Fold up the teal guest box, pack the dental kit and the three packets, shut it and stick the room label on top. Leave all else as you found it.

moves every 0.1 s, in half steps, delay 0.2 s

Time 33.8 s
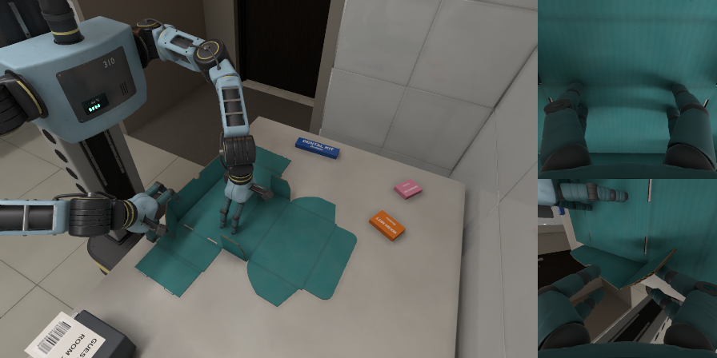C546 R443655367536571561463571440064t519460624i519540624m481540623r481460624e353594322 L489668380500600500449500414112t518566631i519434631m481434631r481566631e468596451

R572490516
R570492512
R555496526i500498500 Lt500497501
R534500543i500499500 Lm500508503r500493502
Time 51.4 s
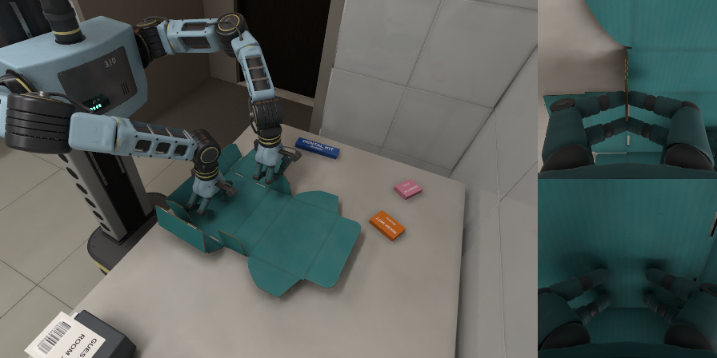C546 R467672386500600500448500415040t519472612i519528612m481528612r481472612e408580354 L509660403510599494447500415000t519505608i519493608m481495607r481505607e479586476

Ri500504503 L459506522496500493500
L458512520496502493500
Ri500504502 L459518522497502495500
L461528521497502495500
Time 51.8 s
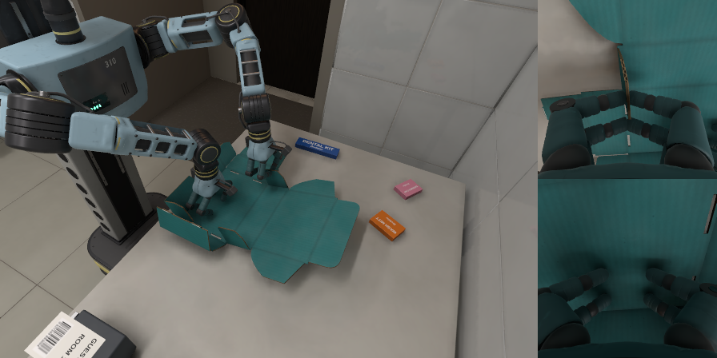C546 R467672386500600500448500415041t519471613i519528613m481528613r481472613e408580354 L504660407514599491448500415000t519506609i519493608m481495607r481505607e479582482

L463534520497502495500
L469540518498500497500
L474544515499500498500
L481544511499500498500
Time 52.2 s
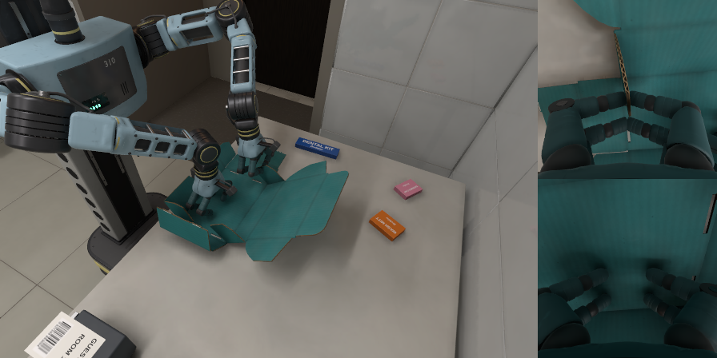C546 R467672386500600500448500415041t519471613i519528613m481529613r481471613e408580354 L498661410519597488448500415000t519506608i519493606m481495607r481505607e479580487

L486544508500502500500
L493540504i500515491
Rt500499500m500505503 L497538502501502502500
L501538502
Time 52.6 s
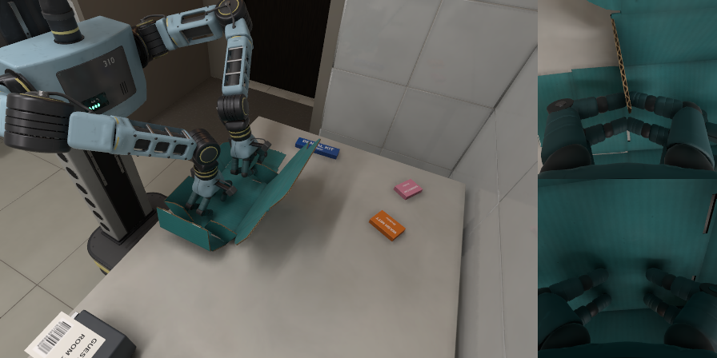C546 R467672386501600500447500415041t519471613i519528613m481528613r481471613e408580354 L494665412523596486448500415000t519506607i519493604m481495607r481505607e479580489

L503542501
Rr500497501 L504544500
R498508497t500490506i500513507m500515508r500487507 L504542500
R496472493t500488507i500514508m500517509r500485508 L503536498
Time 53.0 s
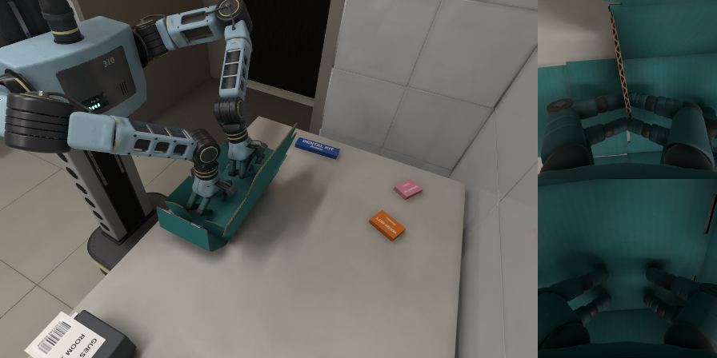C546 R467672386501600500447500415041t519471613i519529613m481528613r481471613e408580354 L493668413524596485448500415000t519506607i519493604m481495607r481505607e479581489

R496432489t500487508i500516509m500518509r500484508e476458491 L502530499
R497398483502500499500t500493504m500514506e465446484
R496378477504500495500t500501500i500499500m500499500r500501500e452438477 L501524502e504520495
R490382464509498488500i500494497m500493497r500504498
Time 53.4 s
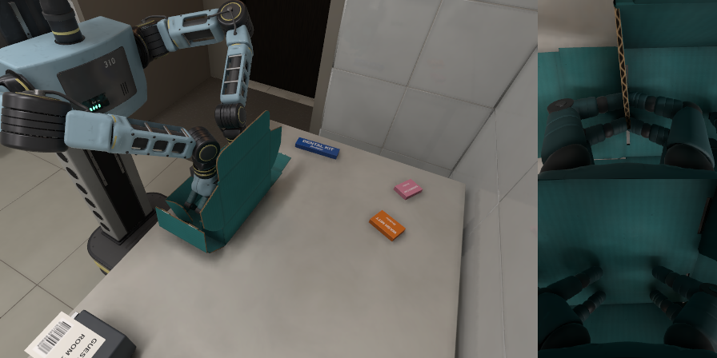C546 R466670386500600500447500415057t519463619i519537619m481538619r481463619e407578353 L493671413524596485447499415000t519506607i519494604m481495607r481505607e480582488

R487394450514498480500t500504498r500505497
R483404436519498473500i500496498r500504498
R478414427523498468500
R474422425526498466500
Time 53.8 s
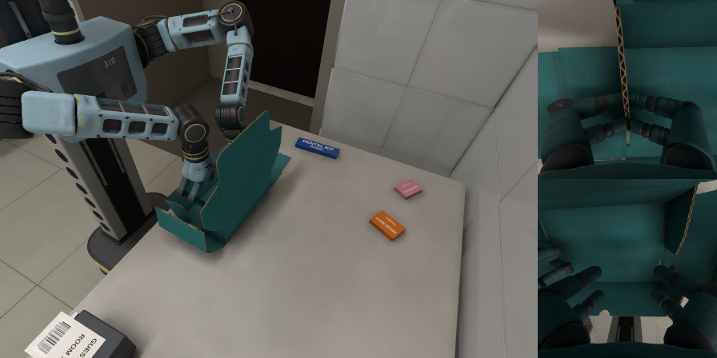C546 R466652381505600503448505415061t519462620i519539620m481540621r481461620e397569347 L493672413524596484447499415000t519506606i519493603m481495607r481505607e480583489

R471432427526500466500t500499501i500501501m500501501r500499501
R466448434525508471500r500498502
R459464443524516477500e392528454
R453484456526524485500i500501501r500499501e398530465
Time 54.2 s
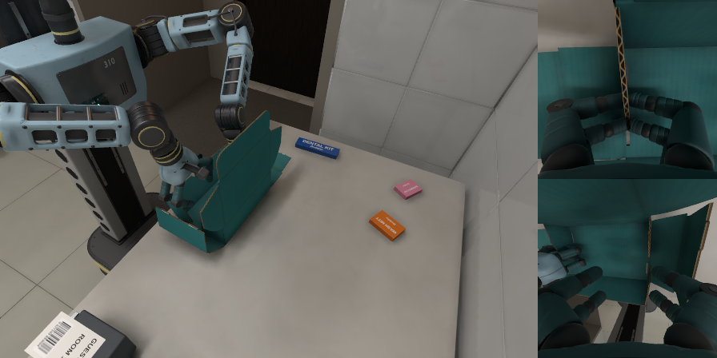C546 R462636369525595517452528417058t519463619i519537619m481537619r481463619e378569334 L493672413524596484447499415000t519505606i519493603m481495607r481505607e480583489

R448498463526530489500
R443508471528534493500
R443512473526536494500e406564479 L501522502
R441516474527536495500e405572484
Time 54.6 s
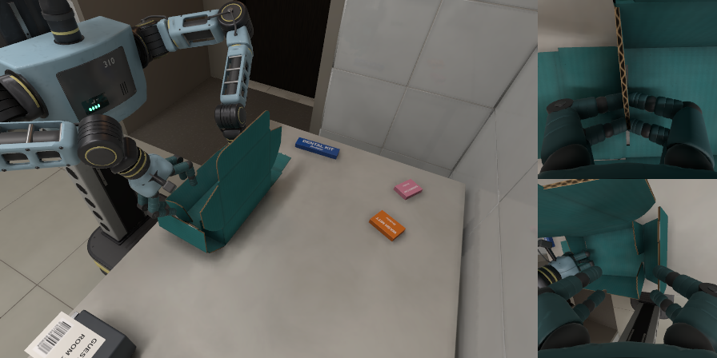C546 R454632361539588526447545428060t519462620i519538620m481539620r481461620e360574327 L493672413524596484447499415000t519505606i519493603m481495607r481505607e480583489

R441516474527536495500e403578492
R441516474526536496500
R441516474526538496500
R441516474526538496500
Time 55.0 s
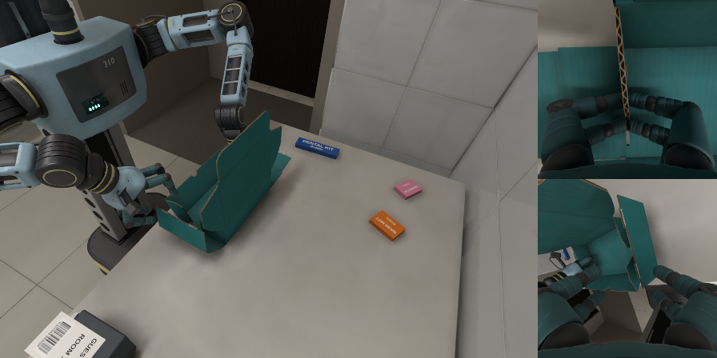C546 R445633356548582531436557448060t519462620i519539620m481539620r481461620e344585324 L493672413524596484447499415000t519505606i519493603m481495607r481505607e480583489

R444518475527536495500t500498503i500501503m500501503r500499503
R451526476527534498500
R462540478528530504500
R478564478529526513500
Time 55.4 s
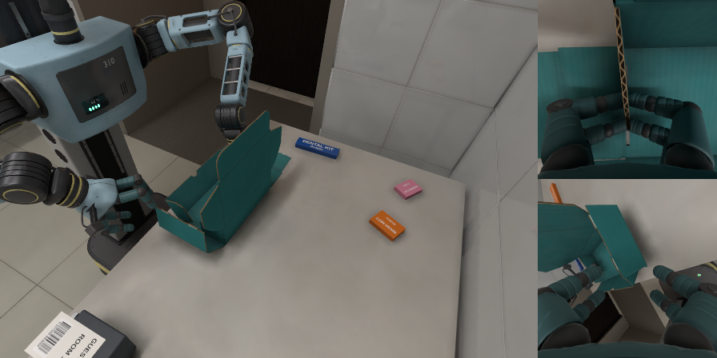C546 R435636352558576531430565472061t519462620i519539621m481539621r481461621e328597327 L493672413524596484447499415000t519505606i519493603m481495607r481505607e480583489

R495584480531520521500
R507604489527514522500
R513606499520510518500
R510580506
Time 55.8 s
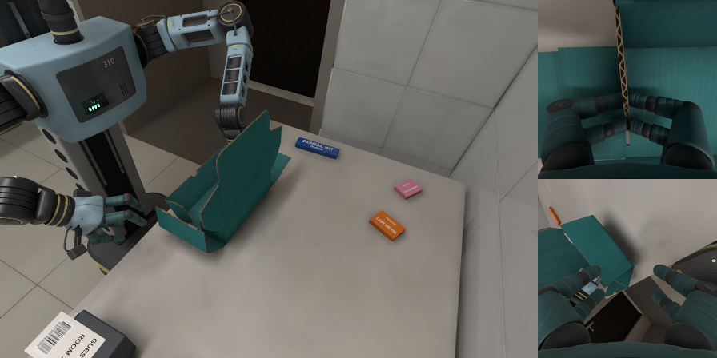C546 R430645348559573534424564494063t519460623i519540623m481540623r481460623e321602330 L493672413524596484447499415000t519505606i519493603m481495607r481505607e480583489

R508546505
hold
R503506501
hold
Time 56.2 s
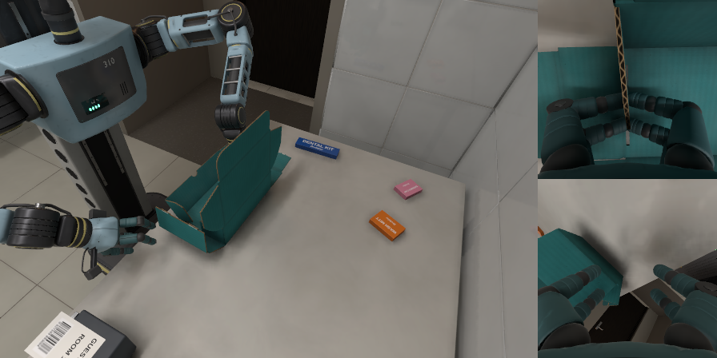C546 R431658348555574539419559503063t519460623i519540623m481540623r481460623e327600327 L493672413524596484447499415000t519505606i519493603m481495607r481505607e480583489

hold
R515500517501498497500 Lt500491495i500513495m500512490r500488490
R528498532501498495500t500499502i500501502m500501502r500499502 Lt500492496i500511496m500511492r500489492
R537494548503502489500 Lt500493496i500510497m500510493r500491493
R537488555504506484500t500498504i500502504m500502504r500498504 Lt500494497i500509498m500509494
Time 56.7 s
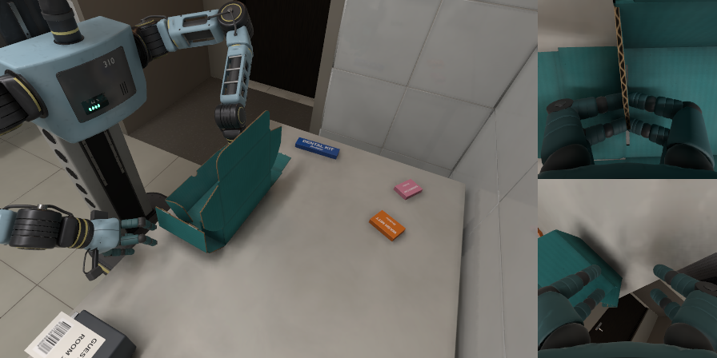C546 R432659349555574538419559503063t519460623i519540623m481540623r481460623e328599327 L493672413524596484447499415000t519505606i519493603m481495607r481505607e480583489

R535484560505508481500e511506496 Lm500508494r500492494e502510492
R535484563505510481500t500498504i500502504m500502504r500497505 Lt500494498i500508499
R536488565503510482500 Lt500495498
R535490563504510484500r500498504 Lr500493494
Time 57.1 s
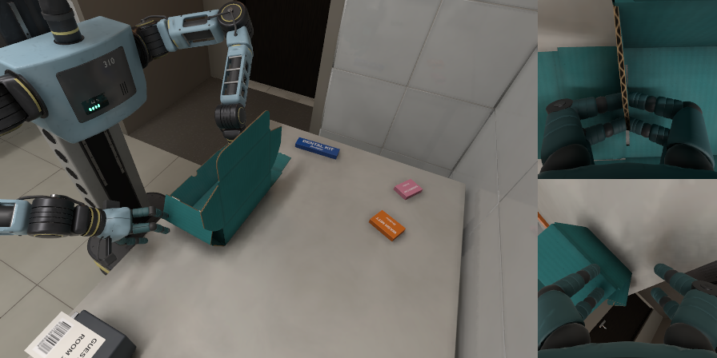C546 R437657357561569539424564506067t519458626i519542626m481542626r481459626e331598326 L493672413524596485447499415000t519506606i519493603m481495607r481505607e480584489

R532494562502512487500 Lm500507494
R530498559501512490500t500503496i500496494m500496494r500504495 Li500507500m500507495r500493495
R527500542497506488500t500503500i500496500m500496500r500505500
R526500524493498481500t500506500i500491500m500491500r500511500
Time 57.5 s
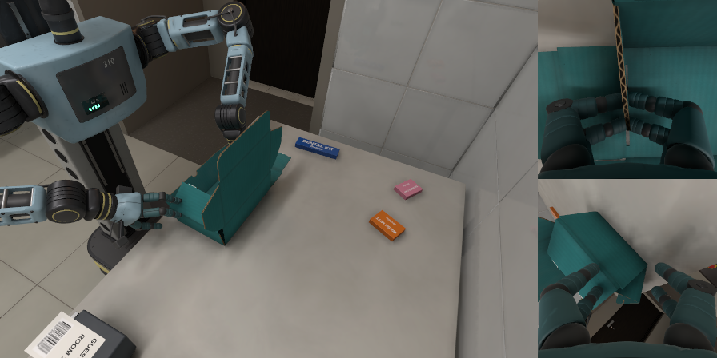C546 R443655367570562536431571511070t519457629i519543629m481543629r481456630e336599324 L493672413524596485447499415000t519506606i519493603m481495607r481505607e480584489

R522502510489490477500r500509502
R521504504486488476500t500505499i500494499m500493499r500508499
R523502503479484480500t500503498r500504498
R525500504473482481500m500497498
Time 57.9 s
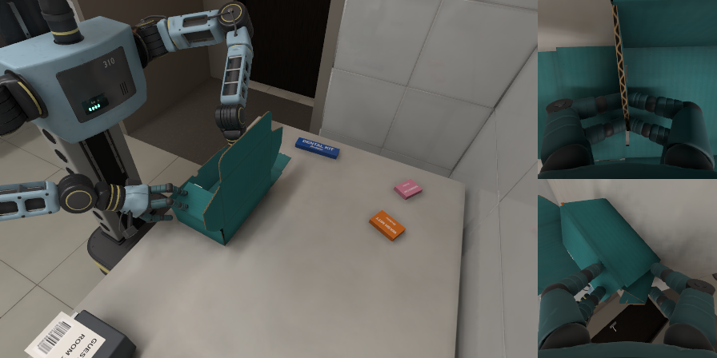C546 R447655372576556533438578510058t519461628i519536628m481537628r481462630e340599323 L493672413523596485447499415000t519506606i519493603m481495608r481505608e480584489

R527496507468484484500m500499499
R526494508465486488500r500502500
R523492512469490495500r500502500
R523492515473494502500i500496499m500499499r500502499
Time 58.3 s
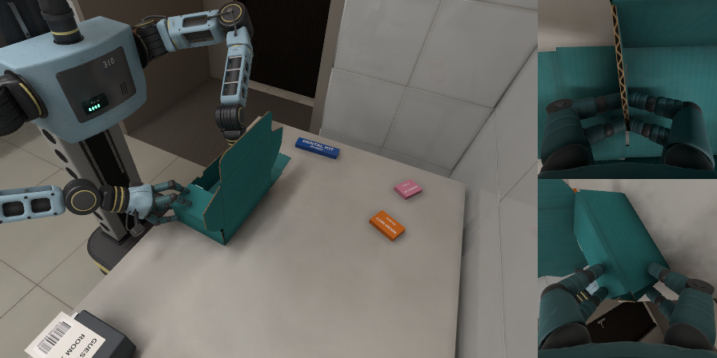C546 R450655372578552534446584496053t519464626i519534627m481534626r481465628e343600323 L493672413523596485447499415000t519506606i519493604m481495608r481505608e480584489

hold
R512496509492500502500t500500499
hold
Rm500497500
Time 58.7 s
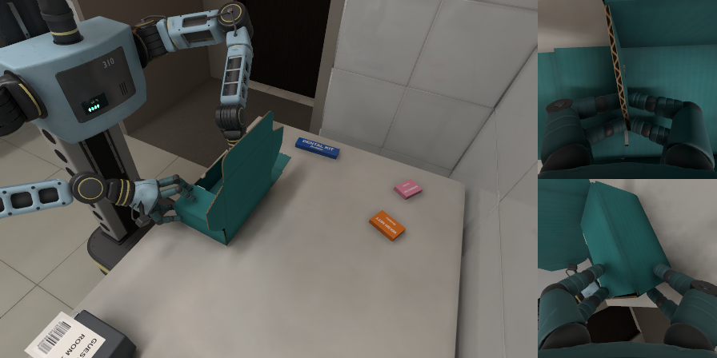C546 R452654374578556529448583479059t519465626i519540626m481535626r481466627e347600322 L493672412523596485447500415000t519506606i519493604m481495608r481505608e480584489

hold
R502500503500500500500 L502502503500500500500
hold
hold
hold
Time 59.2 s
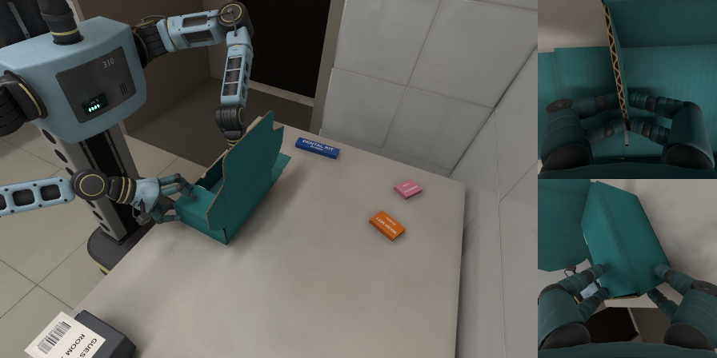C546 R453653374577557528447582478060t519465625i519541626m481535625r481466627e348600322 L493672413523596485447500415000t519506606i519492605m481495608r481505608e480584489

L498506501
Li500508497
R505500504493502504500i500494499m500499499r500502499 L499512503502500503500i500508496
R510502508484504512500 L498520504505502504500
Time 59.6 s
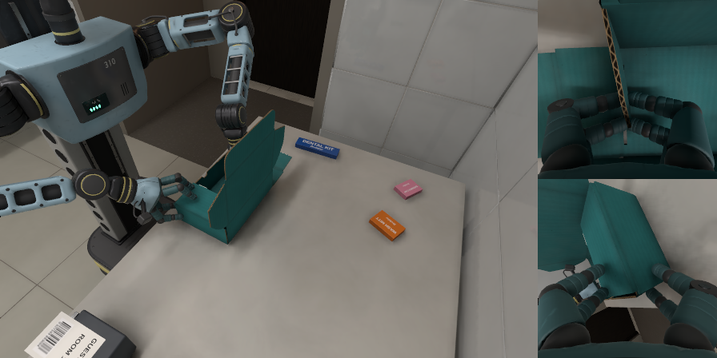C546 R453654374577557528447582478057t519465625i519538626m481534625r481465627e347600322 L493671413524596485448499415000t519506607i519493606m481495608r481505608e480583489

R514504508482508520500 L499518505
R516508507485512522500 L499512505505502504500
R516510504489514525500 L499506505
R515512503492516526500i500494499 L498502504
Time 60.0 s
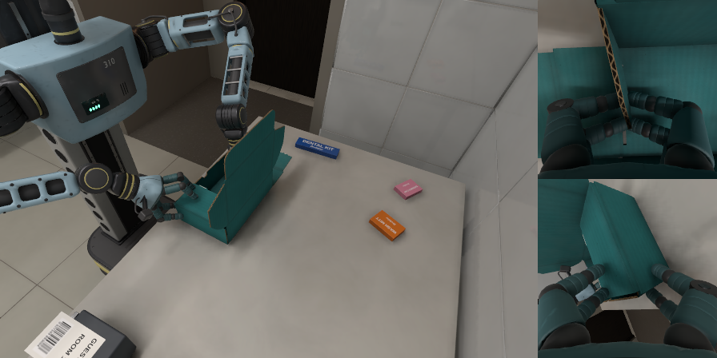C546 R454654375575563523443578474057t519465625i519538626m481534625r481466626e351598322 L493672412523596485447500415000t519506607i519493605m481495608r481505608e480584489

R513510502495516526500 L499502503
R510512501496516525500 L499502503501500502500
R507510500497514523500
R509512499497514523500
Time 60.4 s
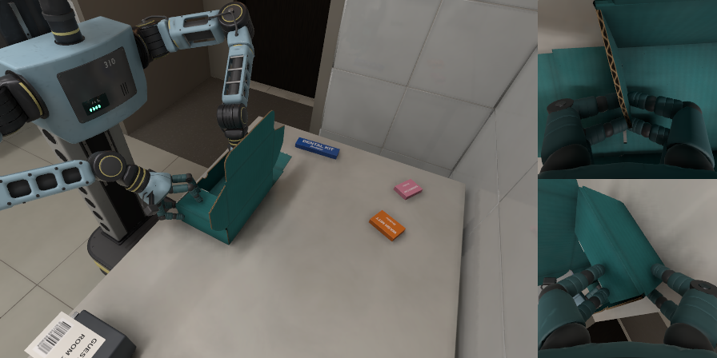C546 R455656375566573514430568476055t519465625i519536625m481534624r481467626e360596323 L493671413522597486447500415000t519506607i519492606m481495608r481505608e480583489

R506514499498514524500i500498500e549480513
R506514499499514526500i500499500
R505514497499512526500
R505514497500510528500i500501500
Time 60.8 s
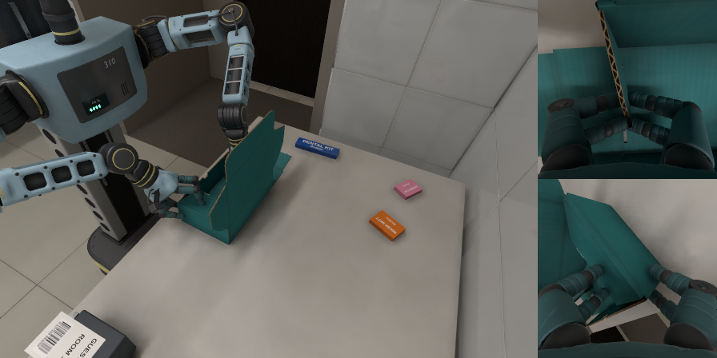C546 R456657375557582508421558481053t519464625i519533624m481534624r481467626e367593324 L493671413522597486447500415000t519506608i519493606m481495608r481505608e480583489

R502516496500508528500
R501516497500506528500
R499516498500504528500t500502499i500499500
R498516497498502529500i500499500
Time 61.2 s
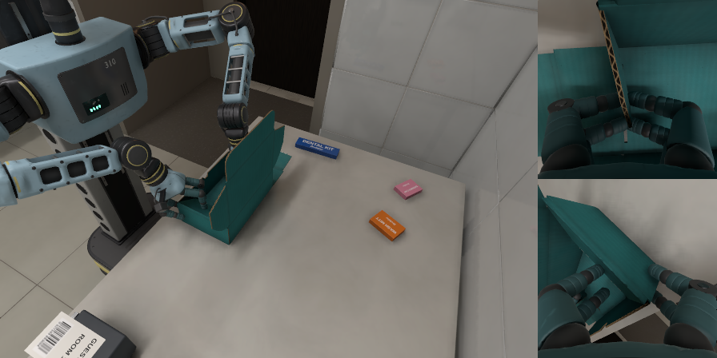C546 R457659374547588505413547485053t519464625i519533624m481534624r481467626e374591326 L493671413522597486447500415000t519506608i519493606m481495608r481505608e480584489

R495518496499500533500m500499499r500500499
R493520495498498540500i500498499m500498499r500501499
R489524497498496543500i500497499m500497499r500502499
R486524496499494545500t500503499i500496499m500496499r500503499
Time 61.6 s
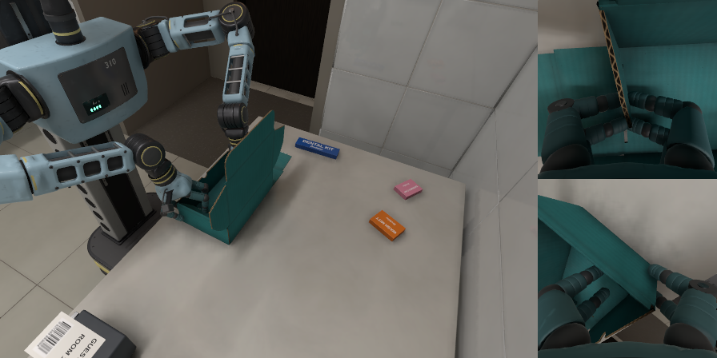C546 R457662374531595504406531487053t519464624i519533624m481533624r481467626e380590328 L493671413522597486447500415000t519506608i519493606m481495608r481505608e480583489

R485522497497494539500t500504499i500496499m500496499r500504499
R484520496498494529500t500505498i500495498m500496498r500505498
R486514496499496519500t500506498i500495498m500496498r500505498
R489510497t500506498i500495498m500495498r500505498
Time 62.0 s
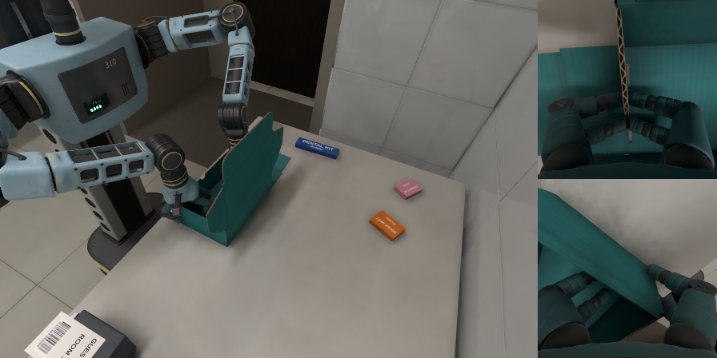C546 R455665374508600503402508483050t518464623i519530623m481530623r481470624e388590332 L493671413522597486447500415000t519506608i519493606m481495608r481505608e480583489

Rt500507498i500495497m500495497r500505497
Ri500494497m500495497r500504497
R498500501500500500500t500507498i500494497r500504498 L498500501500500500500
R500498500t500506498m500498498r500502498
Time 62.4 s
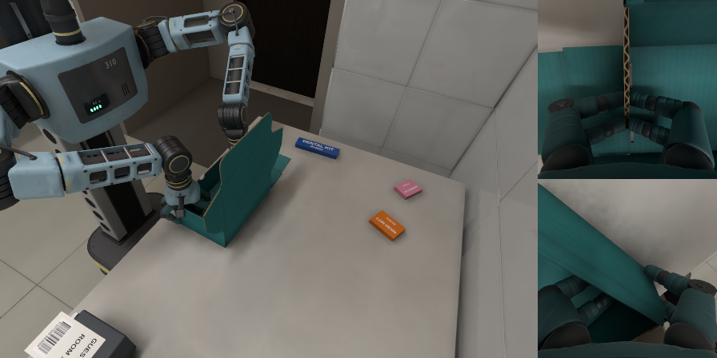C546 R453667373501600502402501481045t518466622i519527622m481525621r481475622e390591333 L493671413522597486447500415000t519506608i519493606m481495608r481505608e480583489

Ri500495497
Rt500505498m500498498
Rt500505498m500498498r500500499
Ri500494497m500498498r500500499
R496502500499502503500t500505497m500497497r500500498
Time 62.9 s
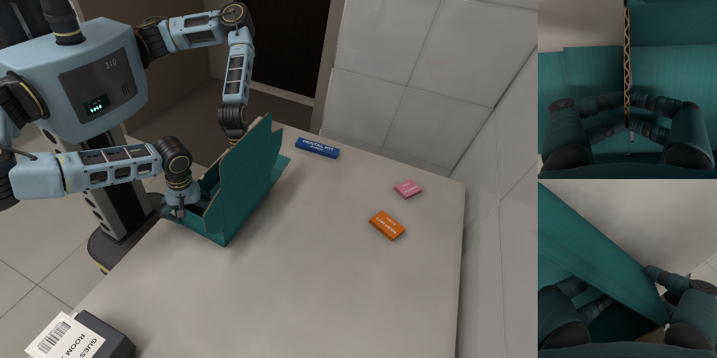C546 R453667373501600502402501481043t518468620i519527620m481524619r481478619e390591333 L493671413522597486447500415000t519506608i519493606m481495608r481505608e480583489

R493504500i500493496r500500498
R488508500499500503500m500497497r500500498
R487510498499498503500t501506497i500493496m500497497r500501498
R487514498t501507497i500494496m500497497r500501498
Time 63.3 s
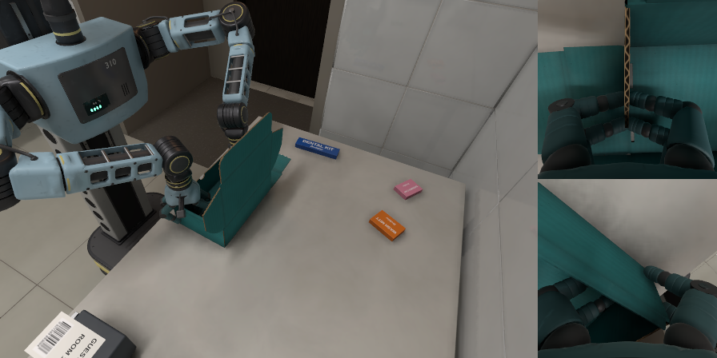C546 R453667373500600502402500481042t518468619i519527619m481523617r481479618e390591334 L493671413522597486447500415000t519506608i519493606m481495608r481505608e480583489

R492518498t500507497i500494496m500497497r500501498
R495520499t500510493i500491491m500494492r500505492 L500500500
R496522500t500513489i500490489m500493490r500507489
R496522500t500511491
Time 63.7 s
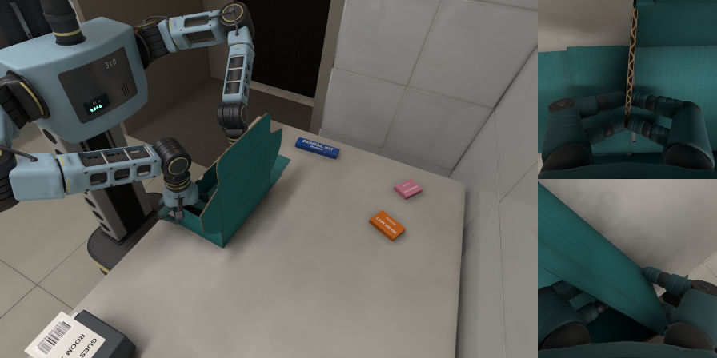C546 R452669373499600502402500479038t519470617i519524616m481520614r481480615e390591333 L493671413522597486447500415000t519506608i519493607m481495608r481505608e480583489

R498522501i500493494r500502495
R500520500t500506496m500498497r500499499
R500518500t500505498i500495499
R500516500
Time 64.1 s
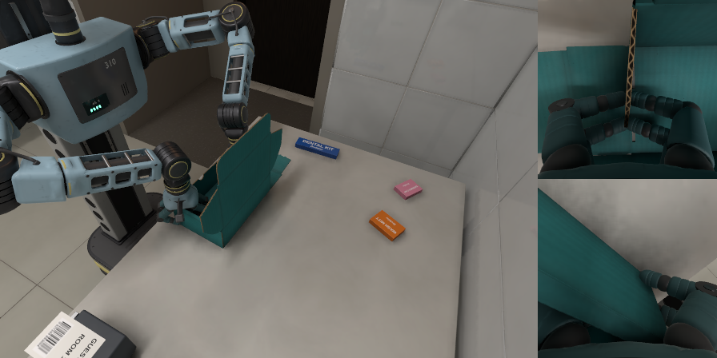C546 R451671373499600502402499479028t519476610i519521609m481516607r481486606e390593333 L493671413522597486447500415000t519506608i519493607m481495608r481505608e480583489

hold
hold
hold
R501514502t500502500i500497501m500499501r500499501
